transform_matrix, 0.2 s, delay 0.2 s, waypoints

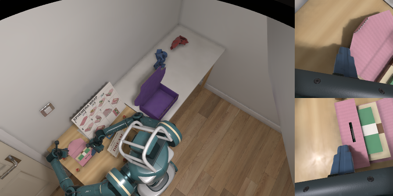R 409 205 847, -5 57 -82, 99 12 3, 0. L 590 331 833, 30 -41 -86, -82 -58 -1, 0. Base. Camera -175 247 2461, 34 -37 -86, -71 -70 2
right matrix: -0.114 0.992 -0.047 0.409 0.814 0.121 0.568 0.205 0.569 0.026 -0.822 0.847; gripper: 0.000
left matrix: 0.494 -0.818 0.296 0.590 -0.707 -0.576 -0.411 0.331 0.506 -0.006 -0.862 0.833; gripper: 0.000
base: 0.000 0.000 0.000

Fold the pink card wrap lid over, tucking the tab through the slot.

right matrix: -0.109 0.993 -0.047 0.411 0.826 0.116 0.551 0.202 0.553 0.021 -0.833 0.832
left matrix: 0.494 -0.822 0.284 0.586 -0.712 -0.570 -0.411 0.332 0.499 0.001 -0.866 0.843; gripper: 0.001
